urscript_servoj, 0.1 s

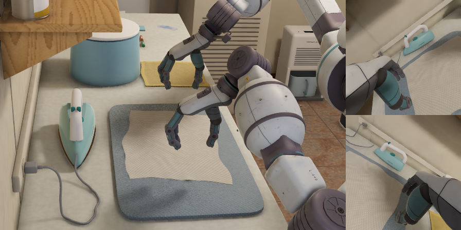R joints 21 123 23 131 83 -55 69, 626 -297 124, 0 0 -100, 100 -8 0, 67, tips 22 14 153, 30 102 155, 6 102 155. L joints 121 41 -63 126 64 -102 70, 654 68 125, 0 0 -100, -100 8 0, 68, tips 21 -14 153, 30 -102 155, 6 -102 155. Torso joints 289. Camera 938 1306 851, -16 -87 -46, -99 15 6
servoj([0.3746, 2.1500, 0.3988, 2.2853, 1.4436, -0.9526, 1.1986]) # right
rq_move(111) # right
set_thumb([0.022, 0.014, 0.153]) # right
set_index([0.030, 0.102, 0.155]) # right
set_middle([0.006, 0.102, 0.155]) # right
servoj([2.1057, 0.7206, -1.0964, 2.2028, 1.1121, -1.7832, 1.2266]) # left
rq_move(110) # left
set_thumb([0.021, -0.014, 0.153]) # left
set_index([0.030, -0.102, 0.155]) # left
set_middle([0.006, -0.102, 0.155]) # left
set_torso([0.289])

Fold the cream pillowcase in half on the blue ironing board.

servoj([0.3088, 2.1734, 0.4048, 2.2760, 1.3902, -0.9174, 1.2460]) # right
rq_move(123) # right
set_thumb([0.022, 0.019, 0.153]) # right
set_index([0.030, 0.099, 0.155]) # right
set_middle([0.006, 0.100, 0.155]) # right
servoj([2.0744, 0.7130, -1.1183, 2.1898, 1.0681, -1.7579, 1.2212]) # left
rq_move(123) # left
set_thumb([0.021, -0.019, 0.153]) # left
set_index([0.030, -0.099, 0.155]) # left
set_middle([0.006, -0.100, 0.155]) # left
